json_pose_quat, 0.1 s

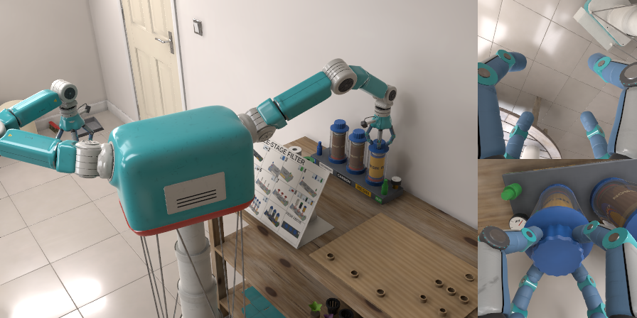R 70 -813 219, 0 -1 -100, 78 -63 0, 43, tips 0 -28 122, 28 0 122, 0 28 123, -28 0 122. L 354 295 346, 0 0 -100, -9 -100 0, 80, tips 0 46 123, 47 0 123, 0 -47 123, -46 0 123. Base. Camera -1408 338 1259, 80 -30 -52, -38 -92 -5
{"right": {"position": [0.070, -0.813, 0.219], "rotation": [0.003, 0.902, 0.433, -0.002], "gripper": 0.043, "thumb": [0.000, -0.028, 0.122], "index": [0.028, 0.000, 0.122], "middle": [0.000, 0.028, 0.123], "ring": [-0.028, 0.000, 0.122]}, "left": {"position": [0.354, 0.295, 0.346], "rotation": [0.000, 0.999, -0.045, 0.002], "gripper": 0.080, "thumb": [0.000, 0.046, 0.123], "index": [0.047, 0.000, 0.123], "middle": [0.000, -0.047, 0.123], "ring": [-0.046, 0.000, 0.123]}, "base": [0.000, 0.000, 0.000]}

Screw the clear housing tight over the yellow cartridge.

{"right": {"position": [0.070, -0.815, 0.220], "rotation": [0.005, 0.906, 0.422, -0.001], "gripper": 0.047, "thumb": [0.000, -0.030, 0.122], "index": [0.031, 0.000, 0.122], "middle": [0.000, 0.031, 0.123], "ring": [-0.031, 0.000, 0.122]}, "left": {"position": [0.355, 0.294, 0.346]}}
